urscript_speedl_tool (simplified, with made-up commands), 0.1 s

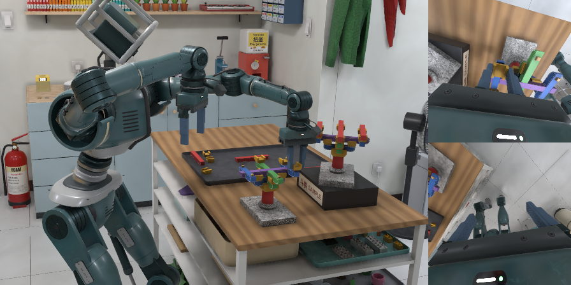R -50 408 1411, 0 100 0, -33 0 -95, 110. L 275 570 1643, 0 100 0, -95 0 -30, 30. Base. Camera 1551, 1 29 96, 100 -2 0

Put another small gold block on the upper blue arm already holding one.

right: speedl(in_tool([0.000, 0.000, 0.000, 0.00, 0.00, 0.00]), a=5)
right: rq_move(0)
left: speedl(in_tool([0.002, -0.004, 0.031, 0.00, 0.00, 0.00]), a=5)
left: rq_move(198)
set_base([0.000, 0.000, 0.00])
